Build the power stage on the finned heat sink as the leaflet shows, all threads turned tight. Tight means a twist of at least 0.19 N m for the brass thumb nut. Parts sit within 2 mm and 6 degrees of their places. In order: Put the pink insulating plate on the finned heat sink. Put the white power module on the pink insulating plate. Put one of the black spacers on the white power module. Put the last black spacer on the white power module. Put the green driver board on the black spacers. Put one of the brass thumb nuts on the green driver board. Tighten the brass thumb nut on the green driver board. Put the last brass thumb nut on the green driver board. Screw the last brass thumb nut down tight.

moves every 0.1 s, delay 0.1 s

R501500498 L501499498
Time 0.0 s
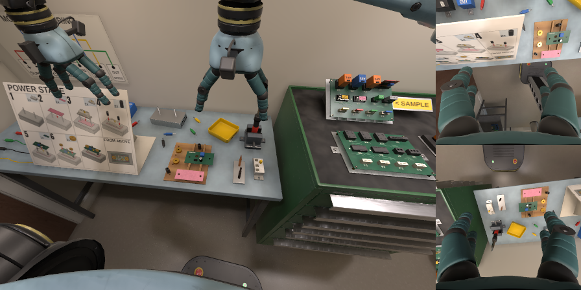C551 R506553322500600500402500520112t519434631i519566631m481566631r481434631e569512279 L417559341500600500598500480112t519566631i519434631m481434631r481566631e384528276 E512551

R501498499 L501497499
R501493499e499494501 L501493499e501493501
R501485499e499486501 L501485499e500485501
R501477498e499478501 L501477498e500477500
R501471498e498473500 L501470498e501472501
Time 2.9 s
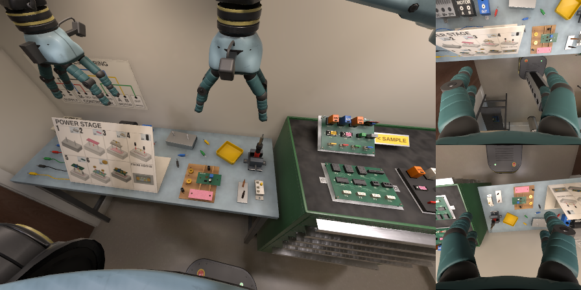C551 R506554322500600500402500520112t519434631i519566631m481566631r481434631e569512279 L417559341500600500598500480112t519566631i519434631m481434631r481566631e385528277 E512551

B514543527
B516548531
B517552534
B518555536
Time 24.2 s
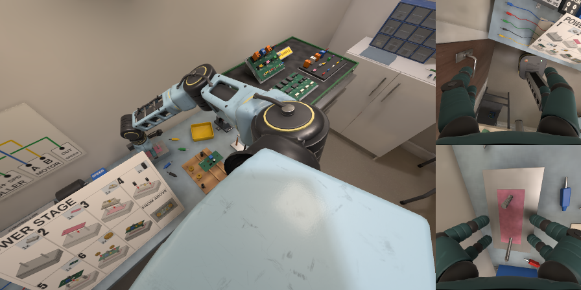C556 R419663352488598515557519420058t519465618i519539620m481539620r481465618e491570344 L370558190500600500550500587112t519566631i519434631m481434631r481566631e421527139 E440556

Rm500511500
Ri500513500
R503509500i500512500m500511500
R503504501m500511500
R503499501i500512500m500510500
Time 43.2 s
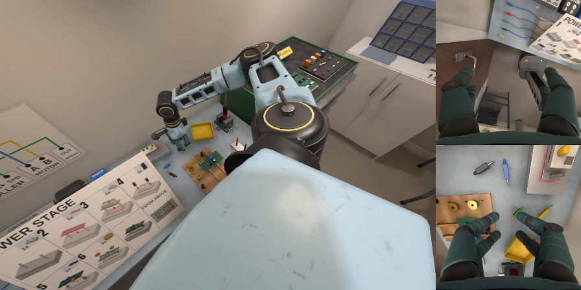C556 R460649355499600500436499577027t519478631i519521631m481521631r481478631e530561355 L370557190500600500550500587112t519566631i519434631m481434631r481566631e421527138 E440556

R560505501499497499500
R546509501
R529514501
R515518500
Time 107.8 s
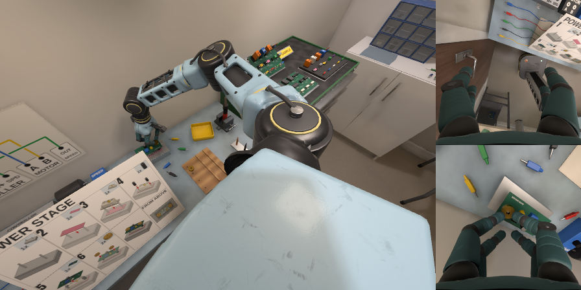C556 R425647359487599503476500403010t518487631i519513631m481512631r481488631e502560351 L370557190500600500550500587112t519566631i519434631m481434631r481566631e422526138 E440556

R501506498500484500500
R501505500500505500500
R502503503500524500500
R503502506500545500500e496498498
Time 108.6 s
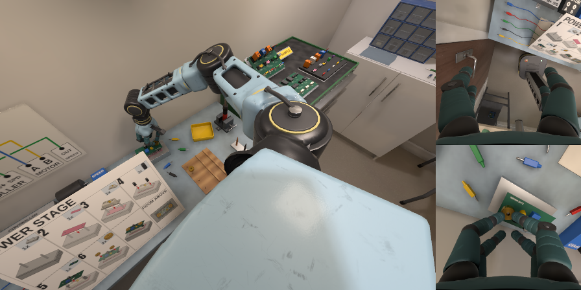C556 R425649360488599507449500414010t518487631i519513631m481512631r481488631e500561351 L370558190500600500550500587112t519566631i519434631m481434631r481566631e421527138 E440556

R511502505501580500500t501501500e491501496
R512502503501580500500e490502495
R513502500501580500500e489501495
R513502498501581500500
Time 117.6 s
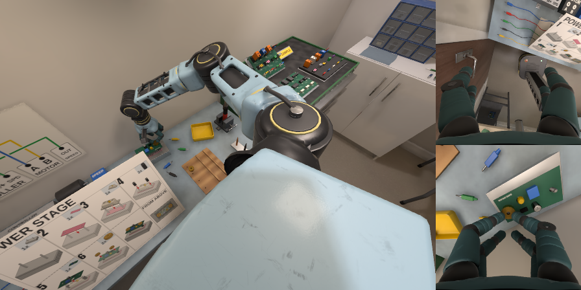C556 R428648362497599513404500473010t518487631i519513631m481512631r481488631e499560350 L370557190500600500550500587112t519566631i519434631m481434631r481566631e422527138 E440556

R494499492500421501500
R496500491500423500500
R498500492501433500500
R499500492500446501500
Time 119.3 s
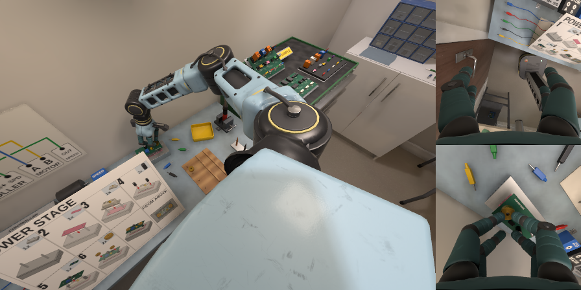C556 R425650359486599502484500401009t518487631i519512631m481512631r481488631e501562351 L370558190500600500550500587112t519566631i519434631m481434631r481566631e421527138 E440556

R508502509500577500500
R510502507500579500500e492500497
R512502505501580500500e489500496
R512502502501580500500e490502496
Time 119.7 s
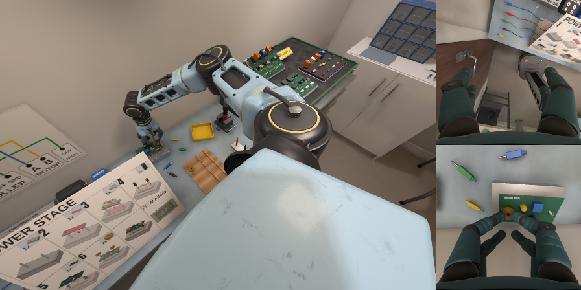C556 R426650362492599511417500444009t518488631i519513631m481512631r481488631e499562350 L370558190500600500550500587112t519566631i519434631m481434631r481566631e422527138 E440556

R513502500501580500500e491503496
R513502497501580500500e491504495
R512502495500580500500t501499500e491504495
R510502493500580500500i500499499e492504495
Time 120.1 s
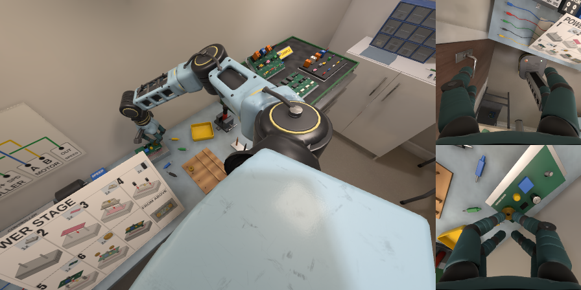C556 R430649362504599513404500527009t518488631i519513631m481512631r481488631e497561349 L370557190500600500550500587112t519566631i519434631m481434631r481566631e422527138 E440556

R509502492500580500500e493505496
R507502490500580499500e494506496
R505502489500580499500i500499500e496506497
R502502489500580499500t501498501e497505497
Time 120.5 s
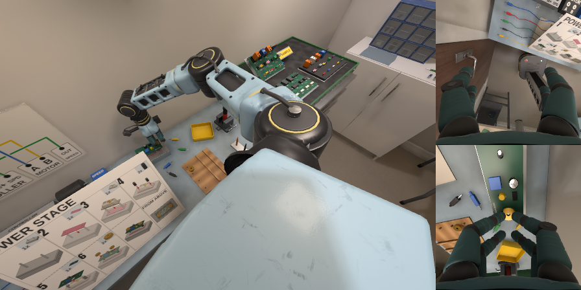C556 R433650360512599505460500592009t519488631i519513631m481512631r481488631e495562348 L370558190500600500550500587112t519566631i519434631m481434631r481566631e422527138 E440556

R500502489500580499500
R498502489500580499500t500498501
R497502490500578499500
R497501492500568499500
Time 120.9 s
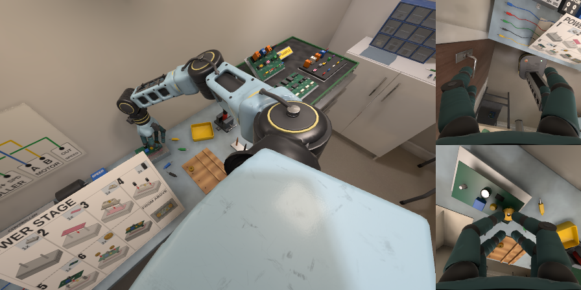C556 R433650356512599494545500589010t519487631i519513631m481512631r481488631e495564348 L370557190500600500550500587112t519566631i519434631m481434631r481566631e422527138 E440556

R497501494500554500500i500500501e503499502
R498498496499535500500i500500501e501497501
R500495498499516500500e500497501
R502495500499495500500t499501500
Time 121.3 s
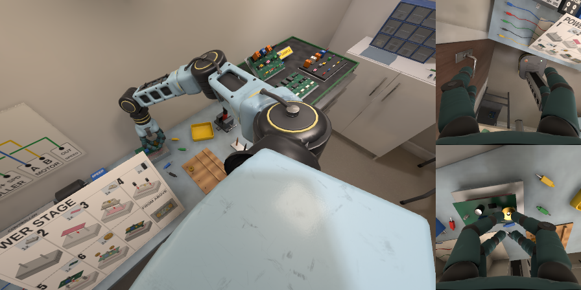C556 R431650354506599488590500545009t519486632i519512631m481512631r481488631e497563348 L370557190500600500550500587112t519566631i519434631m481434631r481566631e422527138 E440556

R504496502500477500500
R506498504500456500500
R507499506500439500500
R507499508500428500500e493498497
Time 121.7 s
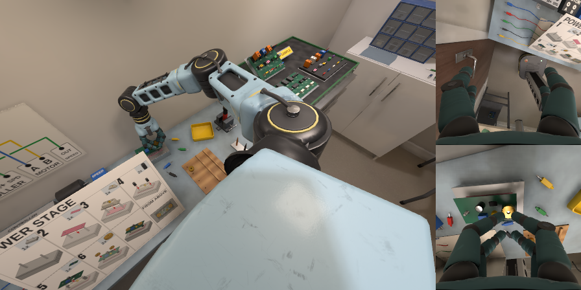C556 R432648354508599489581500559009t518487632i519512631m481512631r481488631e497563348 L370557190500600500550500587112t519566631i519434631m481434631r481566631e422527138 E440556

R506499509500424500500e494496498
R504499510500422500500e495496499
R502500510500421500500e498497500
R499499510500421500500e499497500
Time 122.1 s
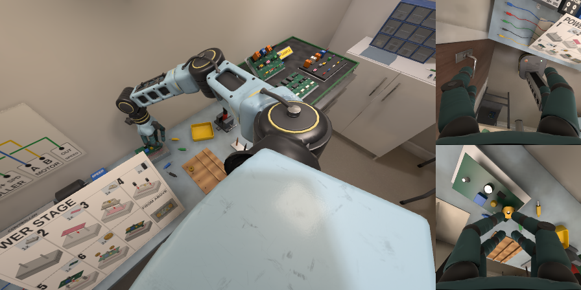C556 R433648357514599498513500599009t518487632i519512631m481512631r481488631e496562348 L370557190500600500550500587112t519566631i519434631m481434631r481566631e422527138 E440556

R497499510500421500500e500497501
R495500509500421500500e502496502
R493500507500421500500
R492499505500421500500
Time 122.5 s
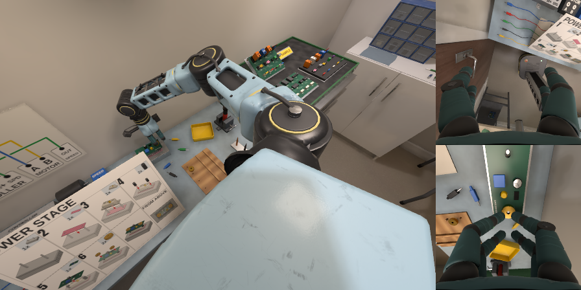C556 R432649361510599509432500573009t518487632i519512631m481512631r481488631e496561349 L370558190500600500550500587112t519566631i519434631m481434631r481566631e422527138 E440556

R491499503500421500500
R490499500500421500500e505498502
R491500498501421500500e504498502
R491500496501421500500e506499502
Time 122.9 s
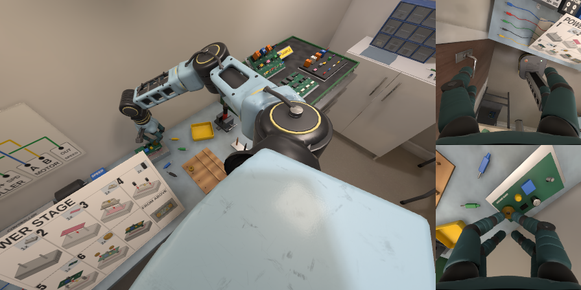C556 R429648362499599513400500494009t518487632i519512631m481512631r481488631e499560350 L370557190500600500550500587112t519566631i519434631m481434631r481566631e422526138 E440556

R492500494500421500500e506501502
R494499492500421500500e505503502
R495499491500422501500e505504501
R498499491500433501500e503502501
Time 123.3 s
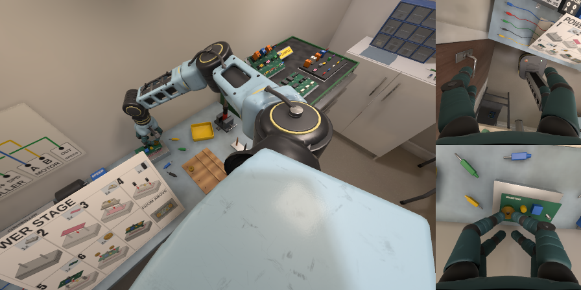C556 R426648360490599508440500420009t518487632i519512631m481512631r481488631e500560351 L370557190500600500550500587112t519566631i519434631m481434631r481566631e422527138 E440556

R499500493500446501500
R500503495500466500500
R500505498500484500500
R501505500500505500500
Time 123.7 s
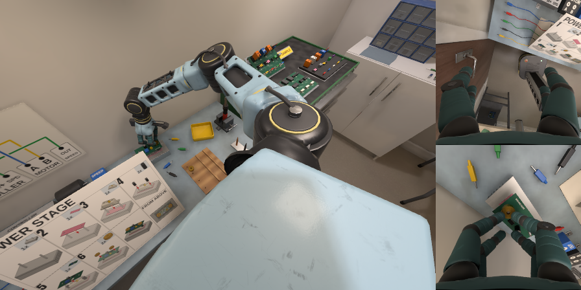C556 R425648358486599500500500400009t518487632i519512631m481512631r481488631e501561351 L370557190500600500550500587112t519566631i519434631m481434631r481566631e422526138 E440556

R502503503500524500500
R503502506500545500500
R505502508500561500500t501500500i500501500e496498499
R507502509500572500500e494497498
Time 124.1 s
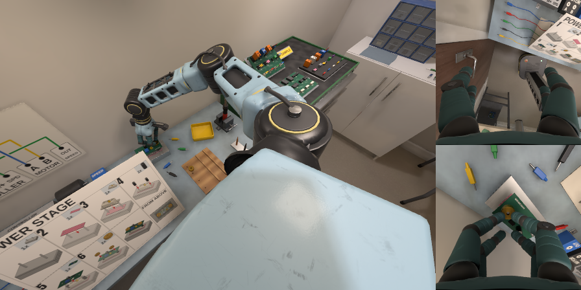C556 R424649359487599502484500401009t518487631i519512631m481512631r481488631e501561351 L370557190500600500550500587112t519566631i519434631m481434631r481566631e421526138 E440556

R509502508500577500500e492498497
R511502506500580500500t501500500i500501500e492500496
R512502505501580500500e491501496
R512502502501581500500e490502495
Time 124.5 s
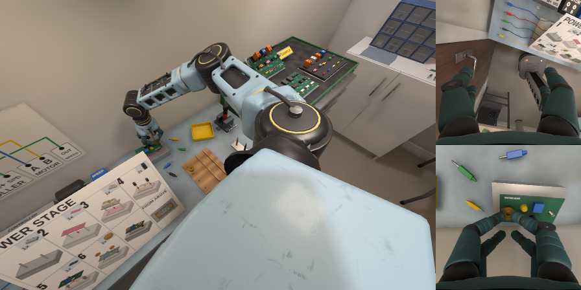C556 R427650362493599511418500443008t518488631i519512631m481512631r481488631e499561350 L370558190500600500550500587112t519566631i519434631m481434631r481566631e422527138 E440556

R512501501501581500500t501499500i500501500e491503495
R512501498501581500500e490504495
R512501496501580500500e492505496
R511501493501580500500e493505496
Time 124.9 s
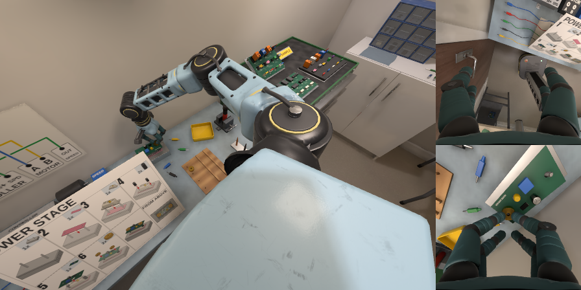C556 R430650362504599513404500528009t519488631i519512631m481512631r481488631e497561349 L370558190500600500550500587112t519566631i519434631m481434631r481566631e422527138 E440556

R509501492501580500500e494505496
R507501490500580500500i500501501e494505497
R505501490500580500500e496504497
R503501489500581499500t500499500
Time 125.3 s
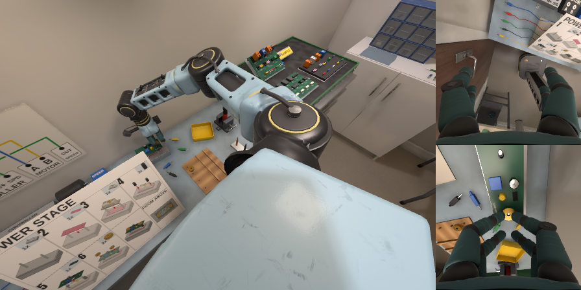C556 R433650360512599506459500591009t519488631i519512630m481512631r481488631e495562348 L370557190500600500550500587112t519566631i519434631m481434631r481566631e422527138 E440556

R501501489500581499500
R499501490500581499500t499499500
R497501491500578499500t499500500e503503500
R496501493500568500500e502502501
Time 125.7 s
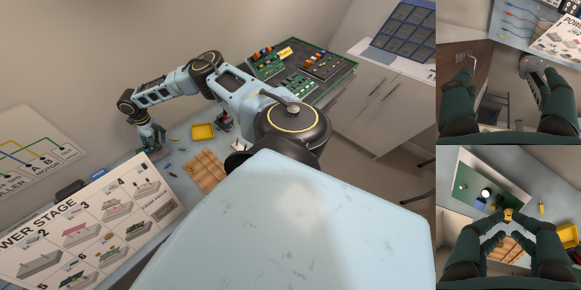C556 R433650356512599494544500590010t519487631i519513631m481512631r481488631e496564348 L370558190500600500550500587112t519566631i519434631m481434631r481566631e422527138 E440556

R496501494499554500500t500501500e502500501
R498498496499535500500i500501501e502500501
R500496497499519500500
R501495499
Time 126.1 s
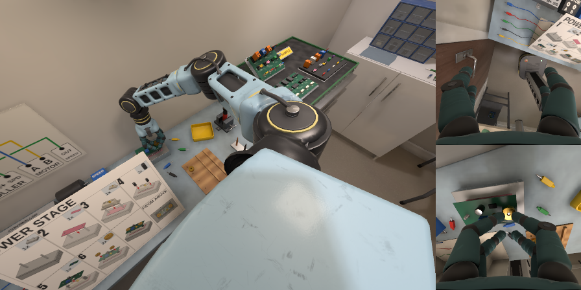C556 R431650354506599488589500545009t519487631i519513631m481512631r481488631e497564348 L370558190500600500550500587112t519566631i519434631m481434631r481566631e422527138 E440556

hold
Ri500499499
hold
hold
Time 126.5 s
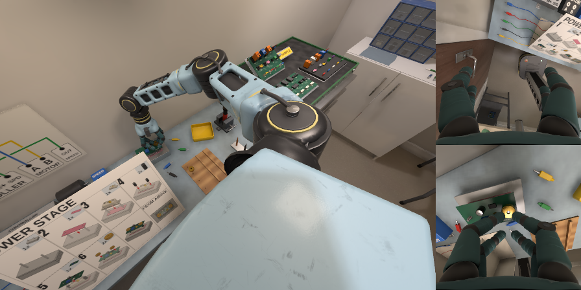C556 R431649354505599487592500539009t519487631i519513631m481512631r481488631e497564349 L370558190500600500550500587112t519566631i519434631m481434631r481566631e422527138 E440556

R503500500500489500500
R504500501500476500500
R506500503500458500500
R507499505500444500500
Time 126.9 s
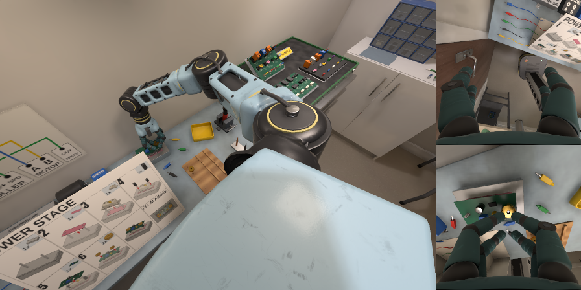C556 R431649354507599488585500552009t519487631i519512631m481512631r481488631e497564349 L370558190500600500550500587112t519566631i519434631m481434631r481566631e422527138 E440556

R507499507500435500500e493498498
R506499508500430500500e494496498
R504499509500429500500e495496498
R503499510500428500500e497497499
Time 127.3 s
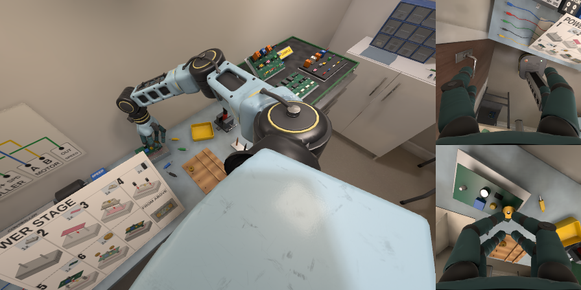C556 R433648356513599495531500595009t519487631i519512631m481512631r481488631e496563348 L370557190500600500550500587112t519566631i519434631m481434631r481566631e422527138 E440556

R501500510500428500500e498497500
R499500510500428500500
R496499509500428500500
R495500507500428500500
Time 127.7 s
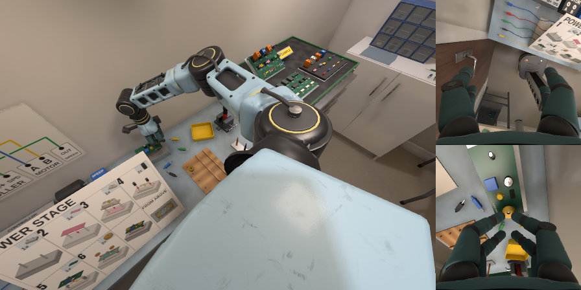C556 R433648360512599506454500589009t519487631i519512631m481512631r481488631e496561348 L370557190500600500550500587112t519566631i519434631m481434631r481566631e422527138 E440556

R493500506500428500500e503498502
R493500504500428500500e504496502
R492499503500428500500e504496502
R492499501500430500500e504497502
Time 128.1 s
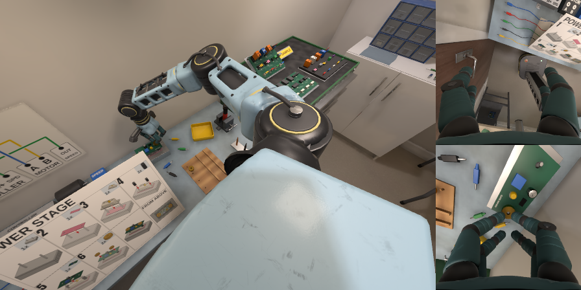C556 R430648362504599513404500529009t519487631i519512631m481512631r481488631e497561349 L370557190500600500550500587112t519566631i519434631m481434631r481566631e422527138 E440556

R493499499500439500500
R494499499500451500500
R496500500497469500500
R498501500495484498500
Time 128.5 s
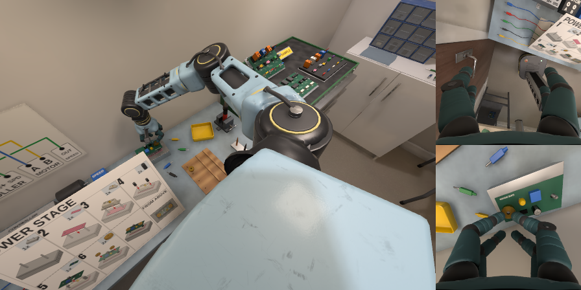C556 R428649362496599513406500465009t519487631i519512631m481512631r481488631e499560350 L370558190500600500550500587112t519566631i519434631m481434631r481566631e422527138 E440556

R500501500495494498500
hold
hold
hold
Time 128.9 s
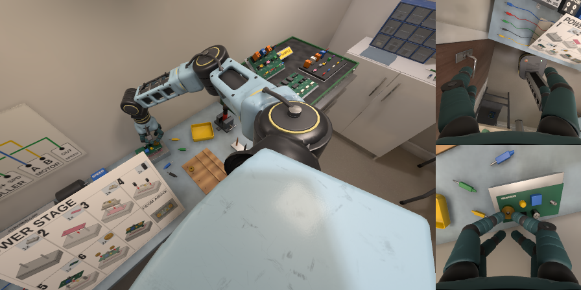C556 R427649362497600507410500456009t519487631i519512631m481512631r481488631e498562349 L370558190500600500550500587112t519566631i519434631m481434631r481566631e422527138 E440556

hold
hold
R501499500
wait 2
R501501500
R502503500
R502505500
R502506500t500504500i500496500m500496500r500506500
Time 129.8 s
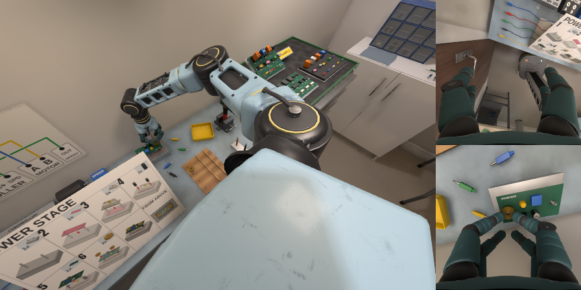C556 R427650362497600507410500456009t519487631i519512631m481512631r481488631e498562349 L370558190500600500550500587112t519566631i519434631m481434631r481566631e422527138 E440556

R501506500
R501508500i500499500m500496500
R501509500t500501500i500501500m500496500r500505500
Rm500496500
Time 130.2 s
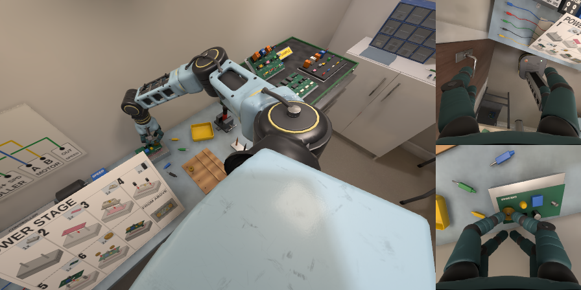C556 R427650363497600507410500456007t519489631i519512631m481509631r481492631e497563350 L370558190500600500550500587112t519566631i519434631m481434631r481566631e421527139 E440556

Ri500499500m500499500r500502499
R501509500t500511495i500483492m500484491r500517490
Rt500522488i500468481m500470479r500531477
Rt500529482i500460470m500462468r500538467
Rm500463469r500537468
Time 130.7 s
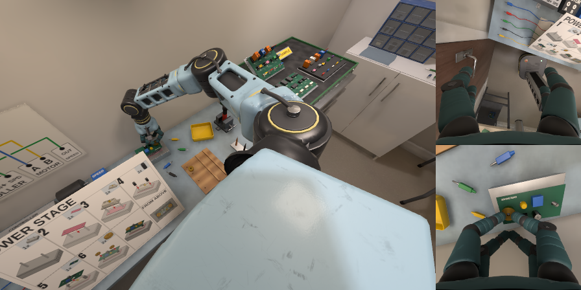C556 R426650363497600507410500456007t519489630i519512630m481506630r481496630e496563349 L370558190500600500550500587112t519566631i519434631m481434631r481566631e421527139 E440556

Rm500464470
hold
R502509500500505501500
R503509500500512501500
R504509501500521500500
R505509501501529500500
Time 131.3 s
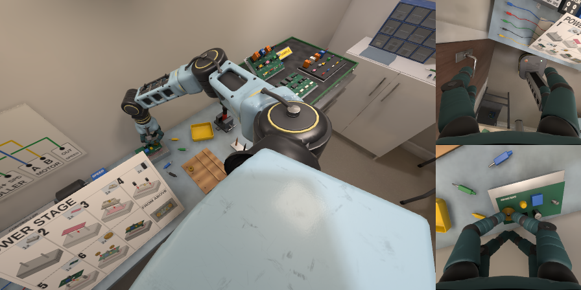C556 R427651363497600507407500463007t518489630i519512630m481506630r481496630e497563350 L370558190500600500550500587112t519566631i519434631m481434631r481566631e421527139 E440556

R506509501501533500500e498500499
R507509500501535500500
R507509500501536500500
R507509499501537500500
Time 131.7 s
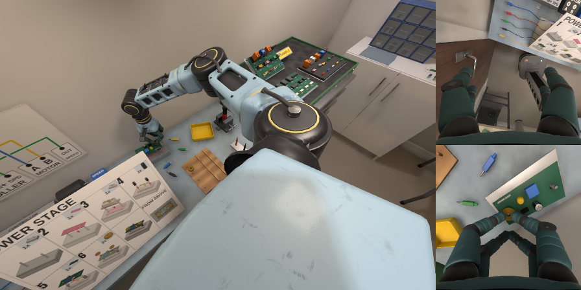C556 R428650363500600507400500497007t518489630i519512630m481506630r481496630e496562350 L370558190500600500550500587112t519566631i519434631m481434631r481566631e421527139 E440556

R507509499501537500500
R507509498501537500500
R506509498501537500500
R506509497500537499500
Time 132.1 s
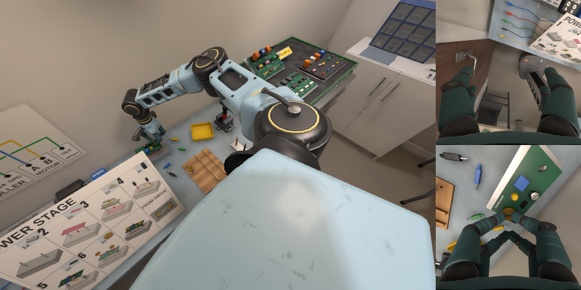C556 R430650363502600507407499536007t518489630i519512630m481506630r481496630e497562350 L370558190500600500550500587112t519566631i519434631m481434631r481566631e421527139 E440556

R506509497500536499500e497502498
R506509497500536499500e496501498
R505509496501536499500
R505509496501536499500
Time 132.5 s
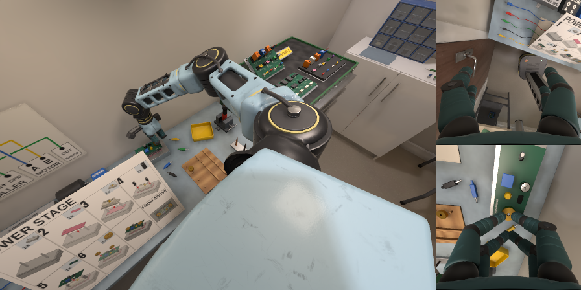C556 R431650362504600505428500569007t518489630i519512630m481506630r481496630e497563350 L370558190500600500550500587112t519566631i519434631m481434631r481566631e421527139 E440556

R504509496501531499500
R504509497500525499500
R503509498500516499500
hold
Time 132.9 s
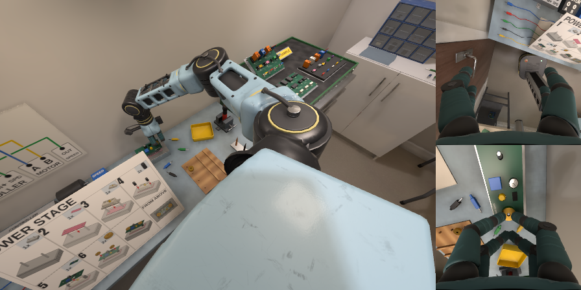C556 R432651361506600504454499589007t518489630i519512630m481506630r481496630e497563350 L370558190500600500550500587112t519566631i519434631m481434631r481566631e421527139 E440556

hold
hold
hold
R502508500500505498500
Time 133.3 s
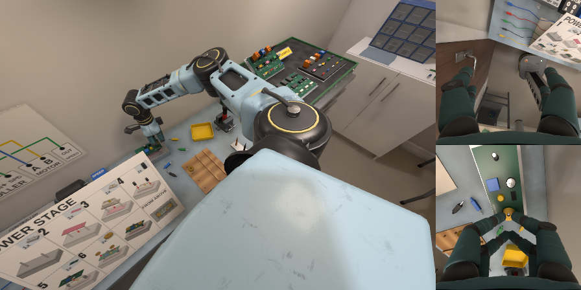C556 R432651361506600503458499591007t518489630i519512630m481506630r481496630e497563350 L370558190500600500550500587112t519566631i519434631m481434631r481566631e421527139 E440556

R503508499500509498500
R503508498500516498500
R503509497500521499500
R503509496500525499500
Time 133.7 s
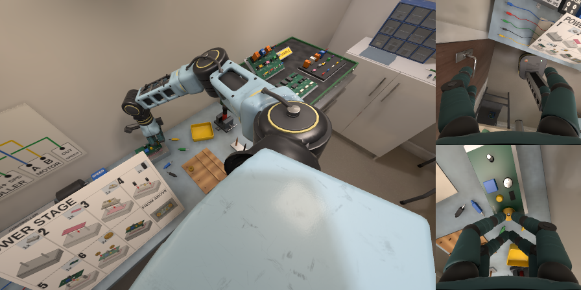C556 R433651360506600503468500595007t518489630i519512630m481506630r481496630e497563350 L370558190500600500550500587112t519566631i519434631m481434631r481566631e421527139 E440556

R503509496500526499500
R503508497500523498500e496502498
R503508497500519498500e495501498
hold
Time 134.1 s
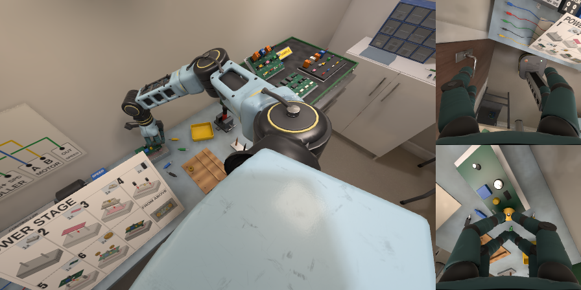C556 R433650359506600501494499600007t518489630i519512630m481506630r481496630e498563350 L370558190500600500550500587112t519566631i519434631m481434631r481566631e421527139 E440556

R502508499499507499500
hold
hold
hold
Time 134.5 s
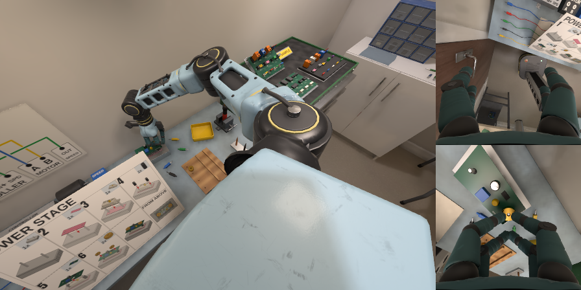C556 R433650358506600500502500600007t518489630i519512630m481506630r481496630e497562350 L370558190500600500550500587112t519566631i519434631m481434631r481566631e421527139 E440556

hold
R503508500500504498500
R503508499500509498500
R502508498499516498500
R502508497499521498500
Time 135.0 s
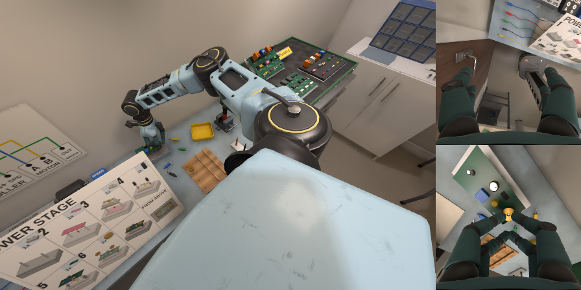C556 R433650358507600500508499600007t518489630i519512630m481506630r481496630e498562350 L370558190500600500550500587112t519566631i519434631m481434631r481566631e421527139 E440556

R502508496499525499500
R502508496499526499500
R502508497499523499500
R502508497499519498500
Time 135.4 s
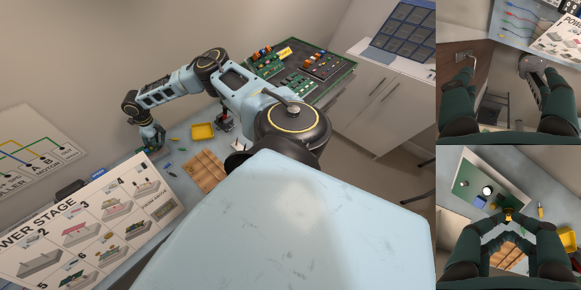C556 R433650357506600498533500594007t518489630i519512630m481506630r481496630e498563350 L370558190500600500550500587112t519566631i519434631m481434631r481566631e421527139 E440556

R502508498499513498500
hold
hold
hold
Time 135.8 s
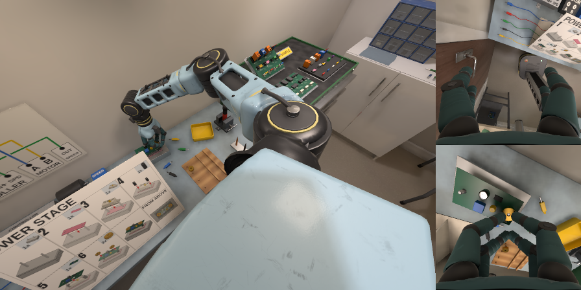C556 R432650357506600498545499589007t518489630i519512630m481506630r481496630e498563350 L370558190500600500550500587112t519566631i519434631m481434631r481566631e421527139 E440556

hold
R503508499499504499500
R502508499499509499500
R502508498499516499500e496502498
R501508497499522499500e496502498
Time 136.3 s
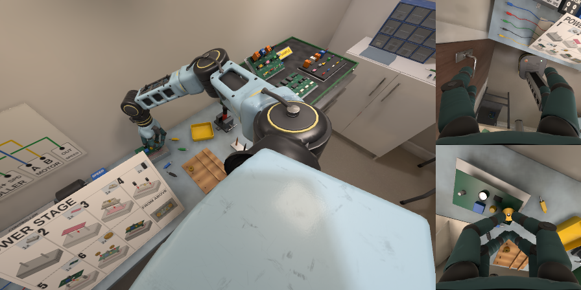C556 R432650356506600498548499588007t518489630i519512630m481506630r481496630e498563350 L370558190500600500550500587112t519566631i519434631m481434631r481566631e421527139 E440556

R501508497498526499500e496502498
R500508497498526499500
R500508497498523499500
R501508497499519499500
